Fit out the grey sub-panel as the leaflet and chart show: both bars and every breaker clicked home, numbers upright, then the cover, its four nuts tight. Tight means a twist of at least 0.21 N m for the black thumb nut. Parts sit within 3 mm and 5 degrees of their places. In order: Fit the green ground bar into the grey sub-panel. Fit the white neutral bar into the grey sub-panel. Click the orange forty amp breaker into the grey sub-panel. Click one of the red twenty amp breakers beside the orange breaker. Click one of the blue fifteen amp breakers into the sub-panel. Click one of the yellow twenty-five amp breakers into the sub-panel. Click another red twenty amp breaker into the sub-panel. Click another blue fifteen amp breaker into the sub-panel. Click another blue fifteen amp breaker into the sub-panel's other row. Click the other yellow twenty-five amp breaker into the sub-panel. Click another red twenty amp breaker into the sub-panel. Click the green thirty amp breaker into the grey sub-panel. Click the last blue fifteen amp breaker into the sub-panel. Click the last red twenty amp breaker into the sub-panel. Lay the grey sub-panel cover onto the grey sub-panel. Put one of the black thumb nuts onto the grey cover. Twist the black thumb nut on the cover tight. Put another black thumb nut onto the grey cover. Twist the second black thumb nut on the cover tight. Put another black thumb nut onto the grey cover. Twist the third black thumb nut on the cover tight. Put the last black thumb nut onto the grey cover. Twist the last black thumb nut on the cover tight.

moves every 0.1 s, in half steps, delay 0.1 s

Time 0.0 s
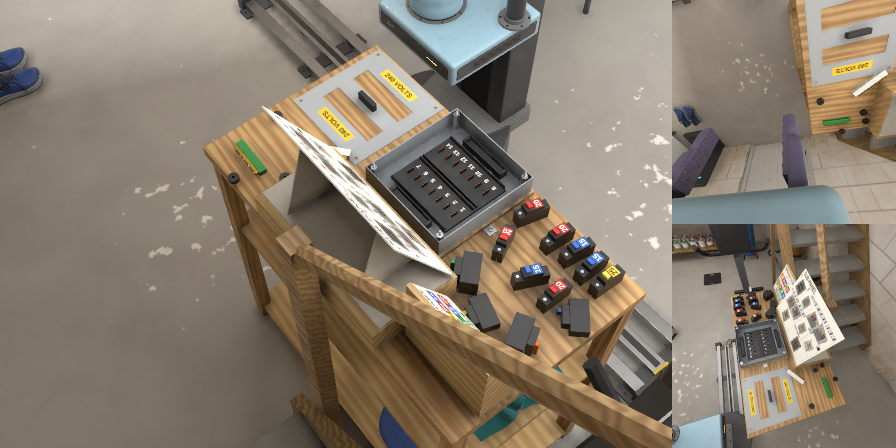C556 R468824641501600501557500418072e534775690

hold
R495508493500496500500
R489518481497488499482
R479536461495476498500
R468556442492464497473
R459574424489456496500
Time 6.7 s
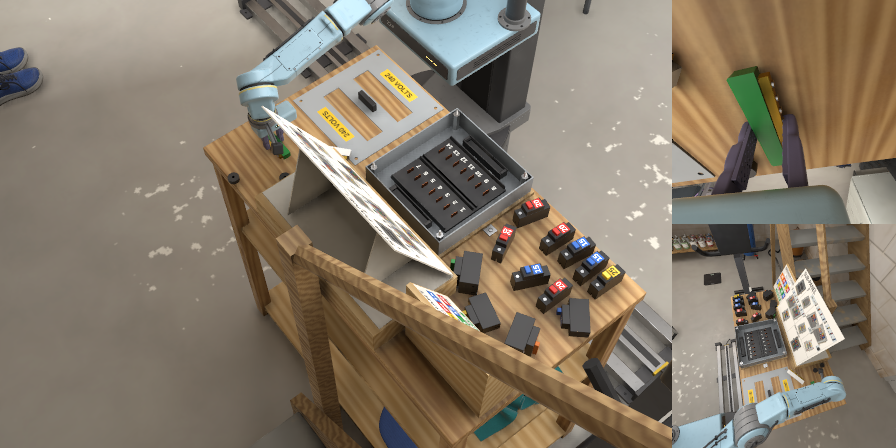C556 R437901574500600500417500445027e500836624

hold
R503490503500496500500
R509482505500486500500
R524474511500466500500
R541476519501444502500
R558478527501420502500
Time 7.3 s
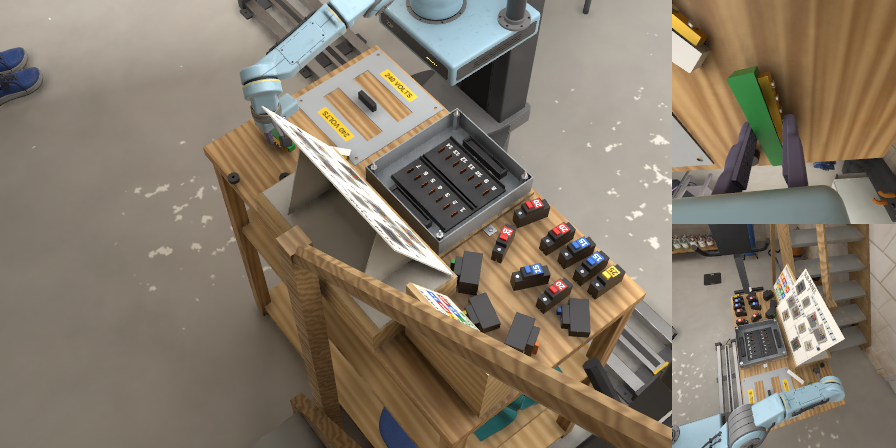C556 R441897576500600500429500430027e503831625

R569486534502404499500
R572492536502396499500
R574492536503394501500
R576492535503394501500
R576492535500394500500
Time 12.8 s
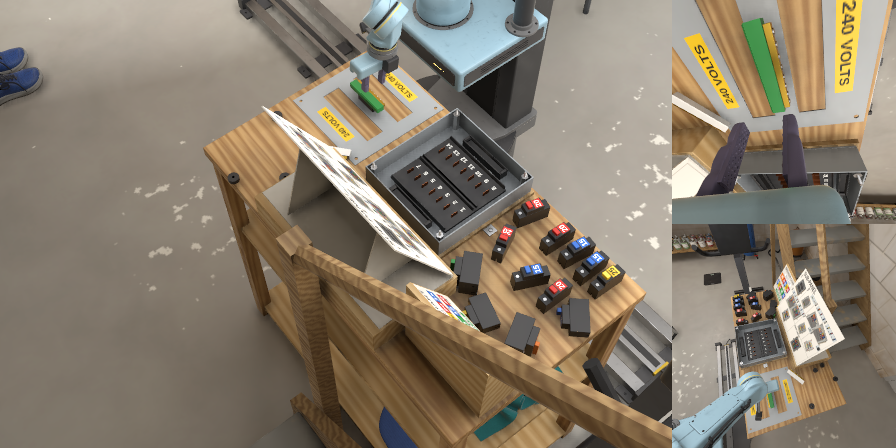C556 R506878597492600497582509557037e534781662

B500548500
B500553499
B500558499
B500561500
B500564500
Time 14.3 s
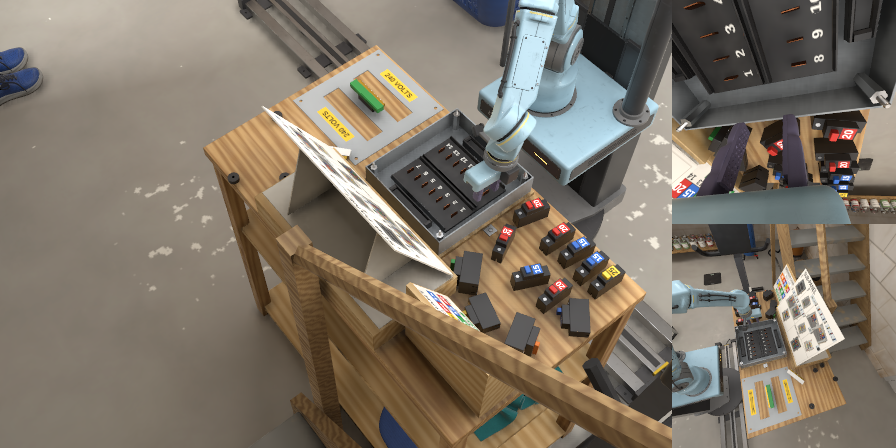C556 R563878516492600497582509556037e591781582

B499542500
B501535500
B501529500
B499522500
B499514500
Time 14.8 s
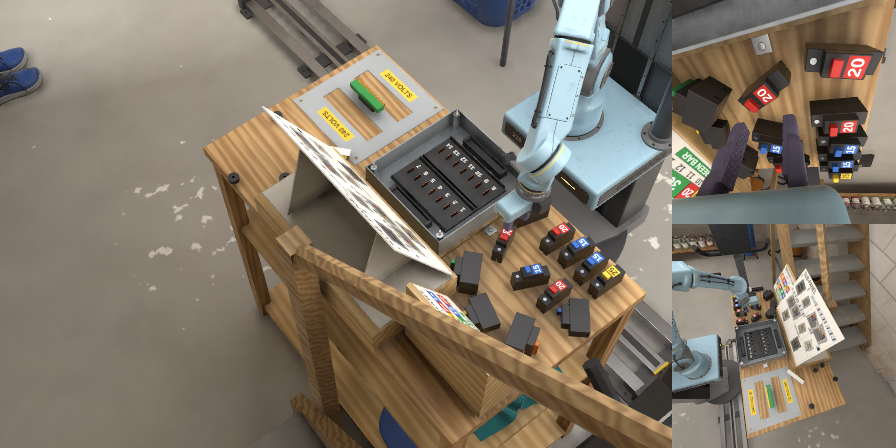C556 R576878498492600497582508556037e604781563

B500507499
hold
hold
hold
hold
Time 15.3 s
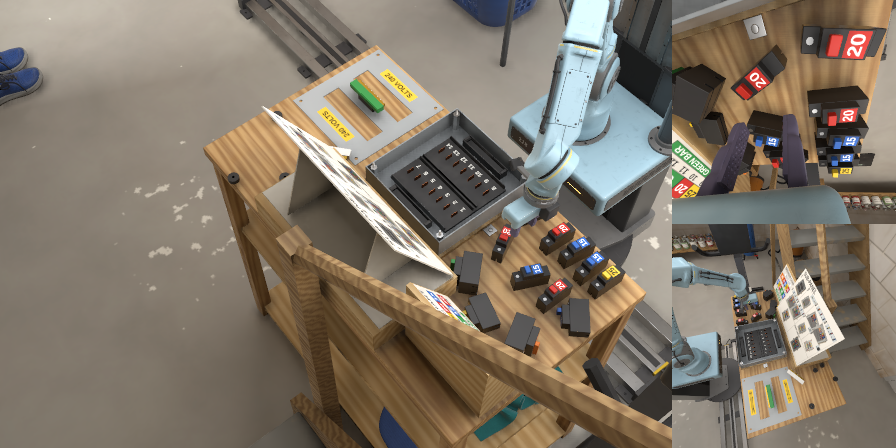C556 R578878495492600497582509556037e606781561

R490496513
R478490529502500499487
R461482550501500497500
R447476569500500496500
R434468588502500495500
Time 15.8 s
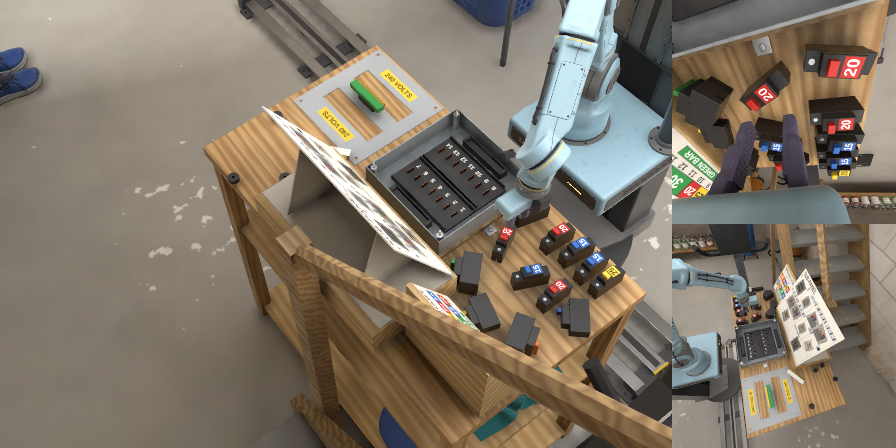C556 R574876501493600497582507556024e606780565

R426466596
R423466599503500497500
R426466600502500495500
R427468597
R427476597498500501500
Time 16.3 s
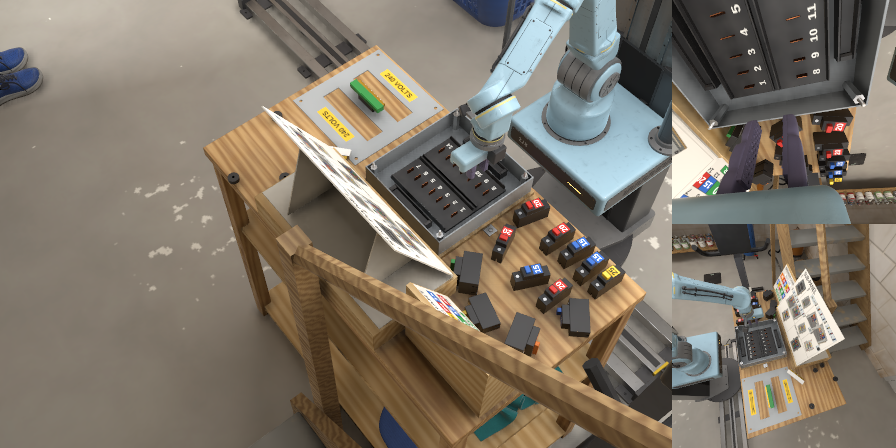C556 R554866527497600498583503556024e606776579

R429494597492500512500
R433512597485500522500
R443526588482500528500
R452534575479500531500
R462534562480500530500
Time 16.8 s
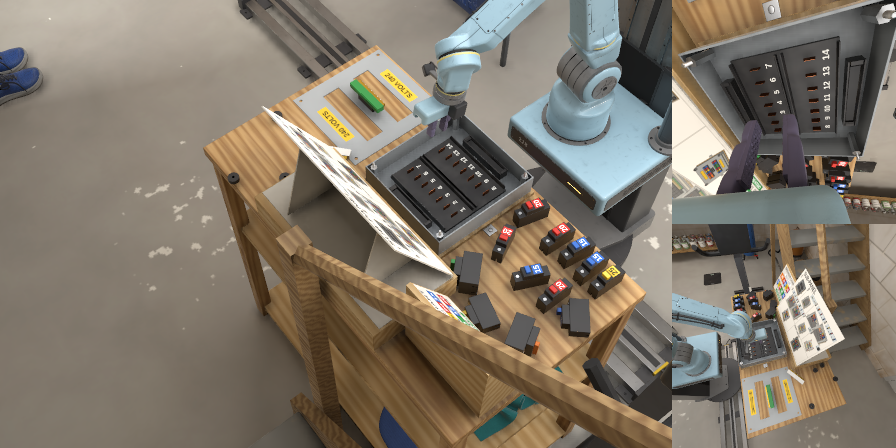C556 R536866553484598488581519555024e608775588

R476520539487500521500
R488510518494500511500
R494506511496500506500
R494506511496500506500
R492506512496500506500
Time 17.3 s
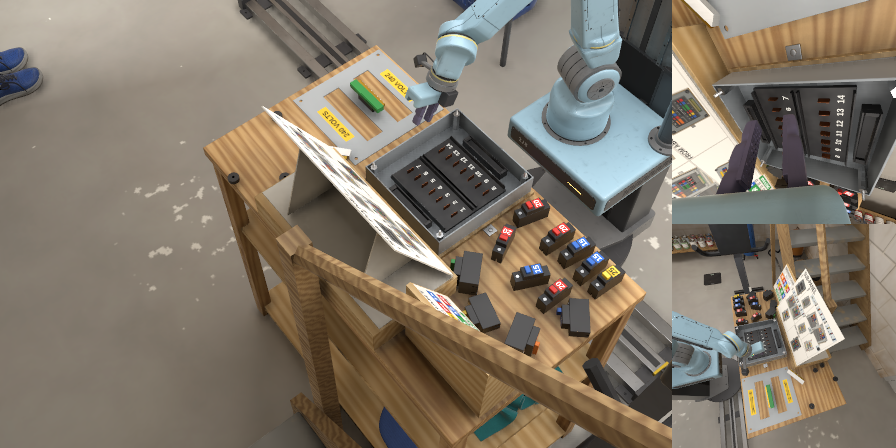C556 R530872563468592478576539552024e609774591

R494506511496500506500
R494508511496500506500
R493508509496500506500
R491506510498500505500
R492506512498500505500
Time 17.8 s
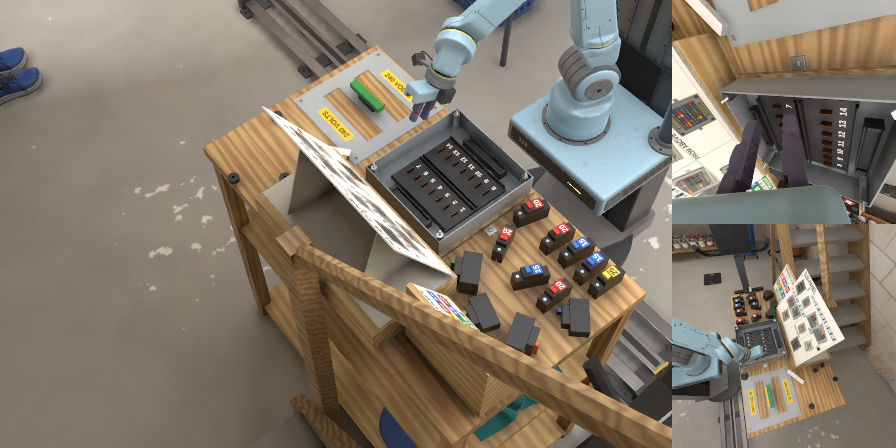C556 R528874566463589474574545550024e607774592

R494506511495500504500
R494506511495500504500
R492506512496500506500e493502514
R492508512496500506500e490502522
R493508514496500506500e489502524
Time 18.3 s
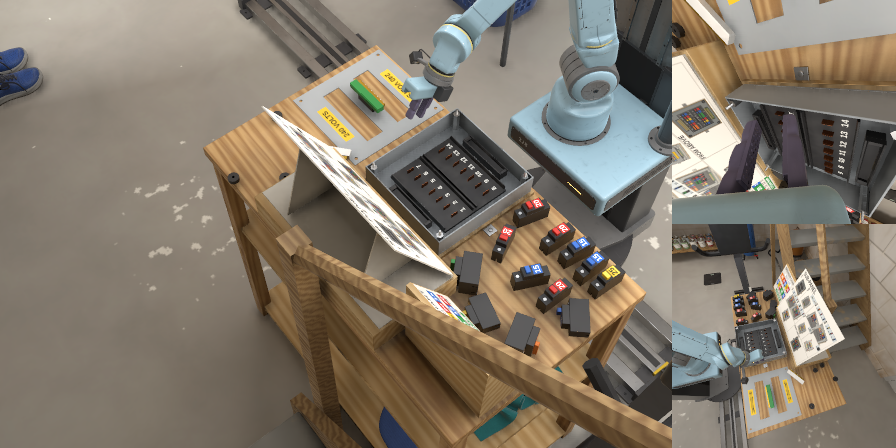C556 R526875569459586471571550549024e606775594

R494506511496500506500e490502526
R494508511e488504532
R494512511499500503500e484506538
R495512509497500503500e482508545
R495504509496500506500e488508549
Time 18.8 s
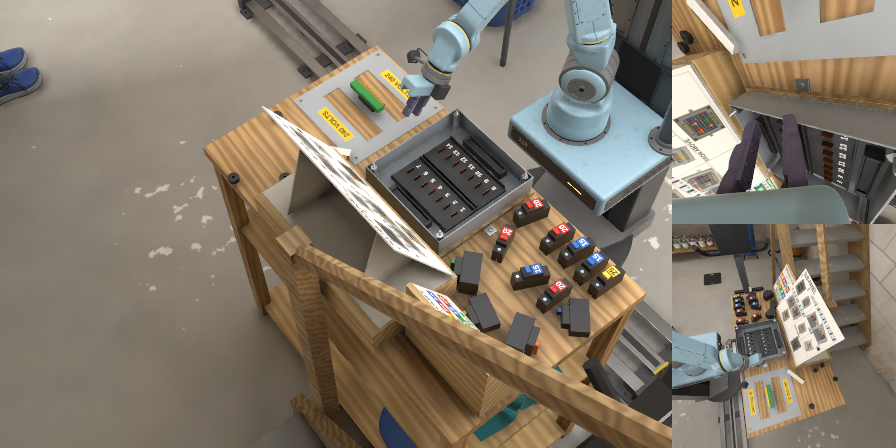C556 R524878573455584469569555547024e602776602

R493498509496500506500e492508552
R493500509497500503500e490510548
R493506509497500503500e489512544
R495506509496500506500e488512542
R495504509496500506500
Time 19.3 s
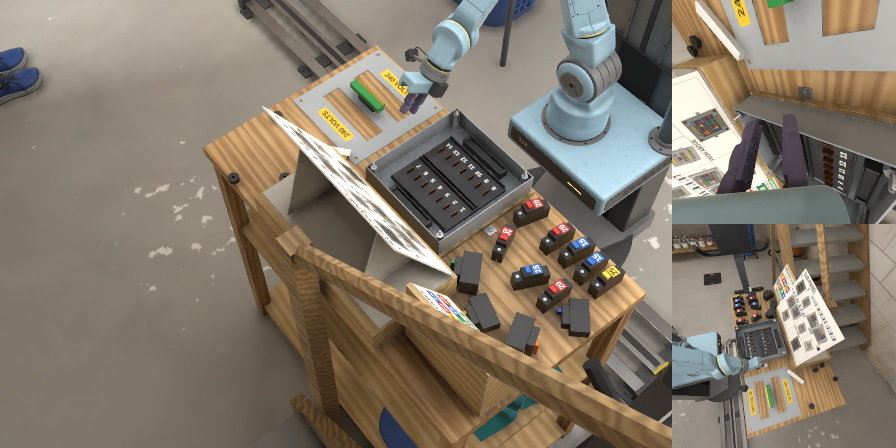C556 R522878575451581466566559546024e599778615

R495504509497500503500
R495506509497500503500
R495506509498500505500
R494504511495500504500
R495504509495500504500
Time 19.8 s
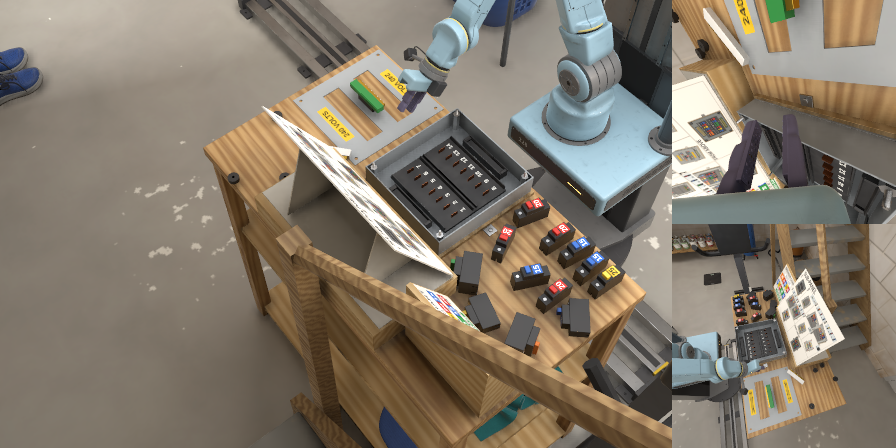C556 R521880578447577464563564544024e596782627

R495504509497500503500
R494506511498500505500
R493504509498500505500e492516532
R494504511497500503500e494514527
R494504507497500503500e495518528
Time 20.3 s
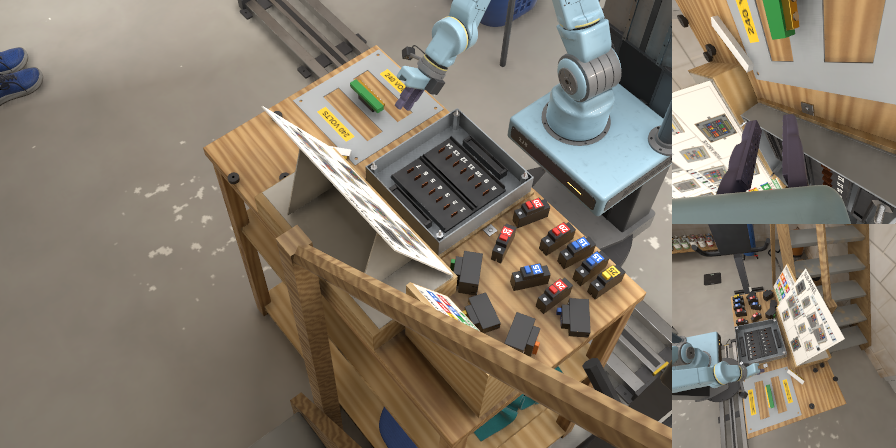C556 R519881581444574462561568542024e594787637

R495506509495500504500e494520531
R495504509496500506500e494518531
R491508515496500506500e491530545
R483516531490500513500e488562584
R476522545485500522500e490592611
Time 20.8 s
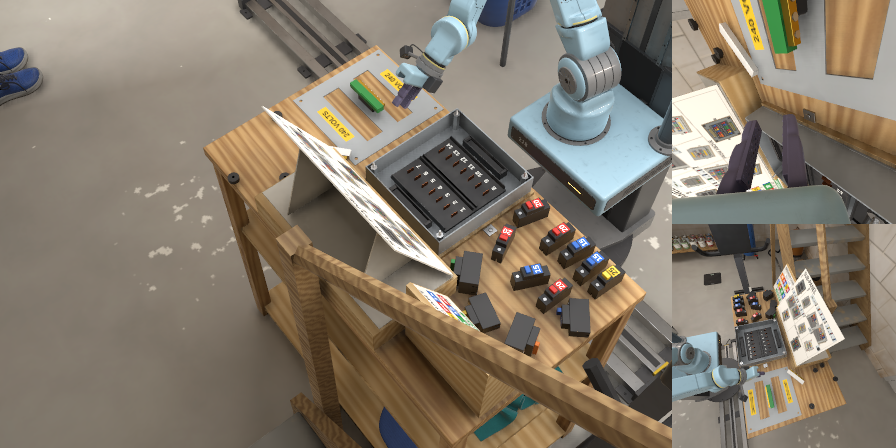C556 R518882583441570459557572539024e592793647

R474522551484500524500e493604614
R471524550484500522500e500610605
R470528557483500525500e510626603
R468530562480500528500e521644598
R472526556483500525500e525630577
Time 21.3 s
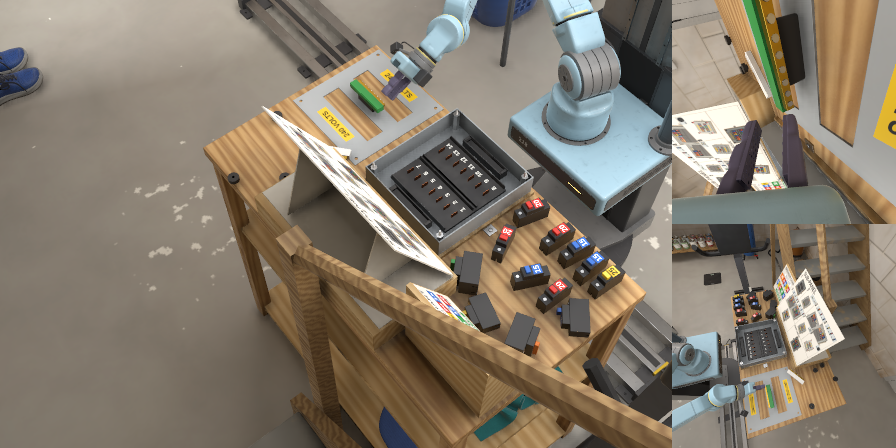C556 R510889597428548450540588527024e592822676

R479520542486500519500e522598549
R486512523492500512500e515558529
hold
hold
hold
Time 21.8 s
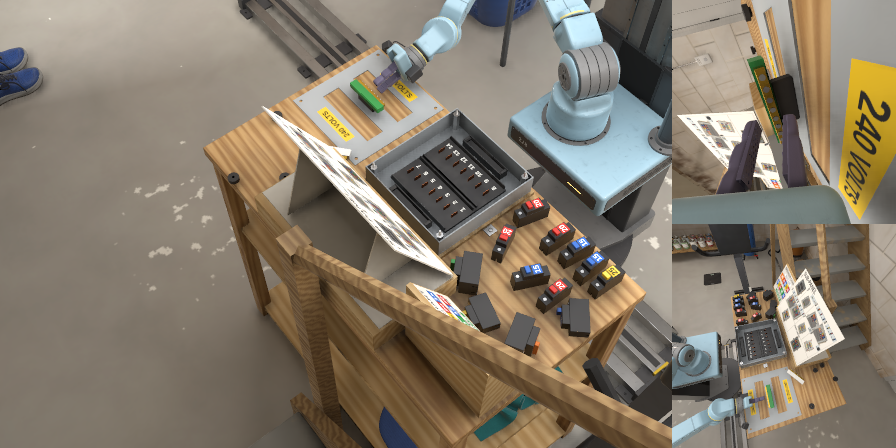C556 R505893606422531446526595518024e596844688

R500500500
R497500497
R493500494e489492494
R489502490500502500500e480490489
R486504489e475490487
R484504489500502500500
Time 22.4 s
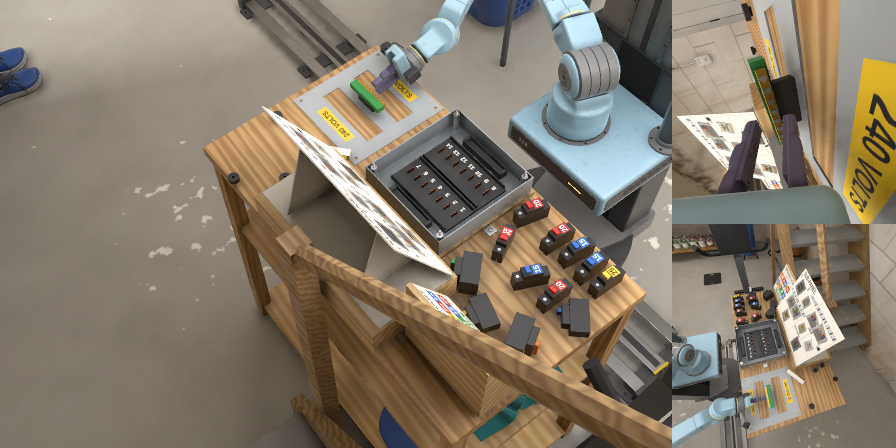C556 R504893605422531446526595517024e594843687

R486500489
R491498493
R494496496500500500496
R497492497
R499492498
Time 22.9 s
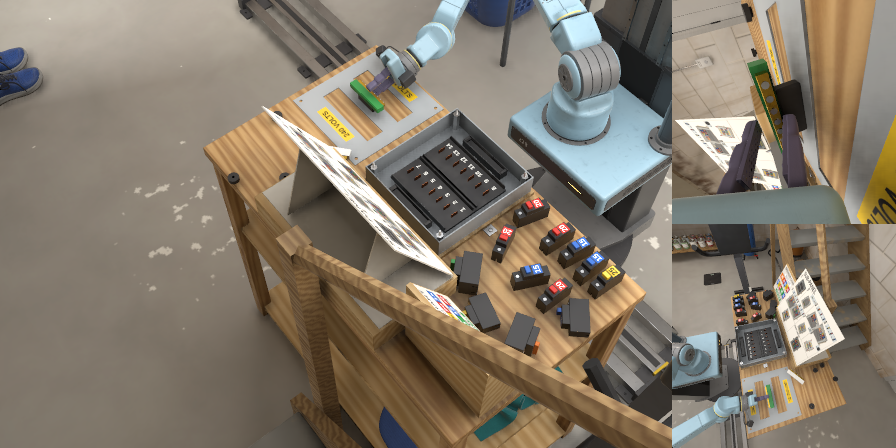C556 R501893603421531447526595517021e589841685

R500494500
R498496501
hold
R500498500
R500500500500500500480
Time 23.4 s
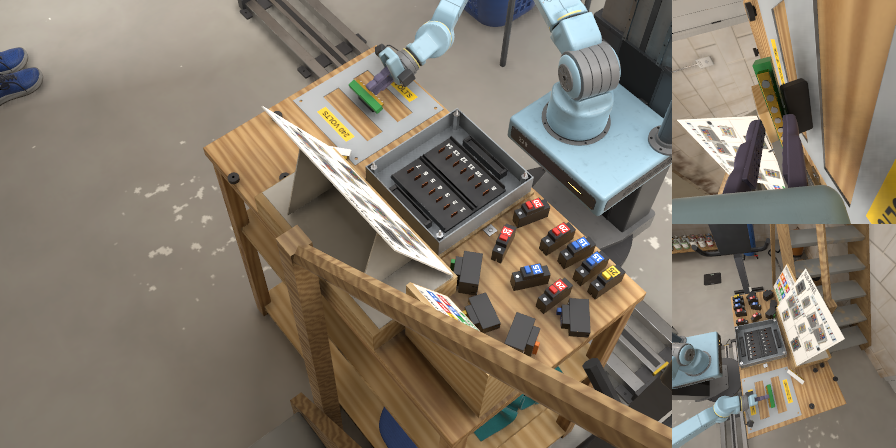C556 R500892603421531447526595517020e589840684

R500500500
hold
hold
hold
hold
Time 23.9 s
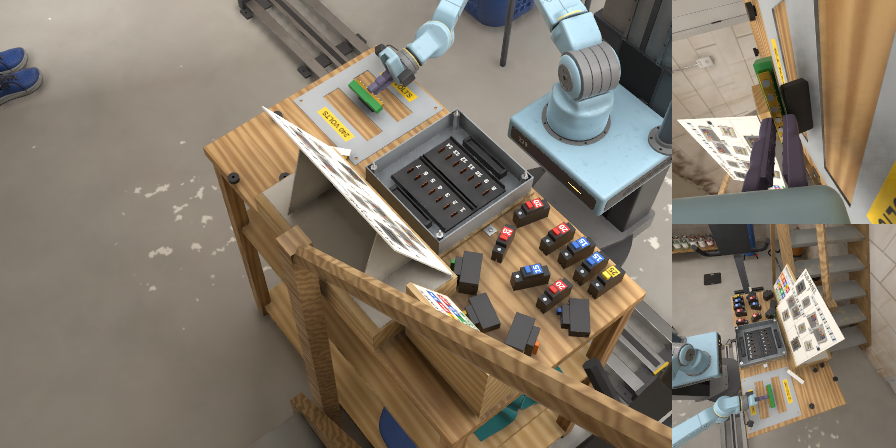C556 R500892603421531447526595517008e589840684

hold
hold
R503488497502500499500
R509476490503500497500
R522466475508500488500e506418463
R533464461514500481500e504382433
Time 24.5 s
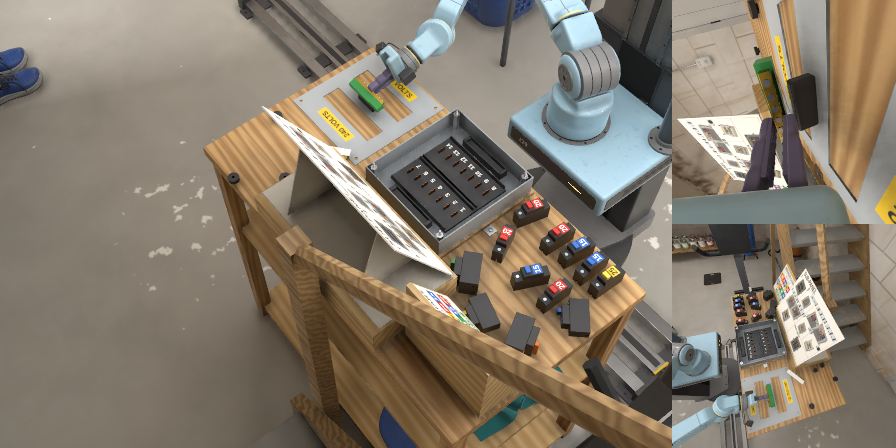C556 R501889602422533447527594518008e590835682

R543466453518500477500e508360407
R549472452519500474500
R552476453517500473500
R554476453517500473500
R556478454519500474500
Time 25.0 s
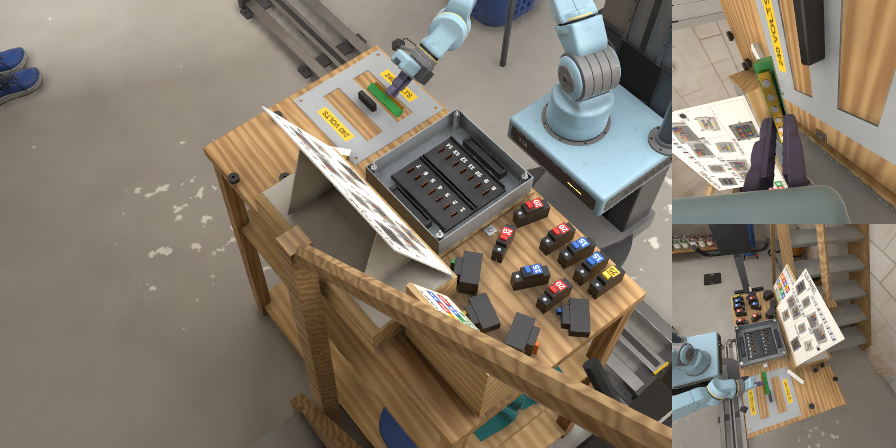C556 R513881590432557454547582532008e593801658

R559478455519500474500
R559478455518500472500
R562482453520500470500
R567490449521498469500
R568496446521498469500
